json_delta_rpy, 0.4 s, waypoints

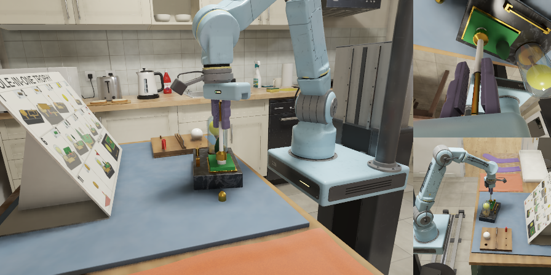R 488 216 153, 0 3 -100, 42 -91 -3, 17. Base. Camera 669 757 279, -26 -93 -27, -96 28 -4

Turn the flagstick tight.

{"arm": {"position": {"x": 2.5, "y": 0.3, "z": -1.0}, "rotation": {"roll": 0.0, "pitch": -0.1, "yaw": 25.2}}}
